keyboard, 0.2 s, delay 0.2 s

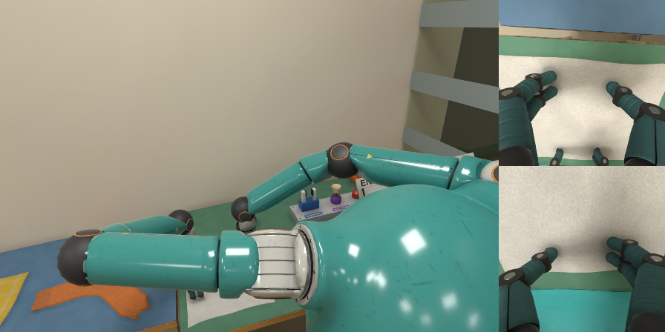R -68 718 682, -1 100 2, -24 -2 97, 65, tips 0 -42 145, 12 41 146, -12 41 146. L -239 718 640, 1 100 -1, -23 1 97, 66, tips 0 42 145, 12 -41 147, -12 -41 147. Base. Camera 1535, -5 46 89, 99 10 0

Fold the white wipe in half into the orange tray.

R> x16 thumb 0 5 0 index 0 -5 0 middle 0 -6 0 L> x16 thumb 0 -5 0 index 0 5 0 middle 0 4 0
